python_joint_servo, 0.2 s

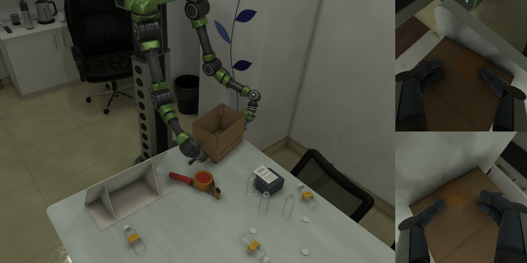R joints 24 19 58 -139 81 -7, 497 -250 814, -40 72 -57, -86 -8 51, 65, tips 0 -40 145, 12 43 146, -12 40 146. L joints 2 15 65 -141 71 10, 504 75 814, -44 -69 -58, 84 -10 -53, 73, tips 0 45 145, 12 -44 147, -12 -45 147. Torso joints 691. Base. Camera 1338 -1448 2131, -46 63 -62, 79 61 2
right.servo_j([0.412, 0.336, 1.010, -2.431, 1.416, -0.129])
right.gripper.move(0.065)
right.move_thumb(0.000, -0.040, 0.145)
right.move_index(0.012, 0.043, 0.146)
right.move_middle(-0.012, 0.040, 0.146)
left.servo_j([0.031, 0.256, 1.134, -2.461, 1.242, 0.173])
left.gripper.move(0.073)
left.move_thumb(0.000, 0.045, 0.145)
left.move_index(0.012, -0.044, 0.147)
left.move_middle(-0.012, -0.045, 0.147)
torso.move(0.691)
base.move(0.000, 0.000, 0.000)

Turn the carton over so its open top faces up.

right.servo_j([0.416, 0.346, 0.984, -2.423, 1.425, -0.140])
right.gripper.move(0.070)
right.move_thumb(0.000, -0.043, 0.145)
right.move_middle(-0.012, 0.044, 0.146)
left.servo_j([0.035, 0.252, 1.137, -2.453, 1.240, 0.169])
left.gripper.move(0.069)
left.move_thumb(0.000, 0.044, 0.146)
left.move_index(0.012, -0.045, 0.147)
left.move_middle(-0.012, -0.040, 0.147)
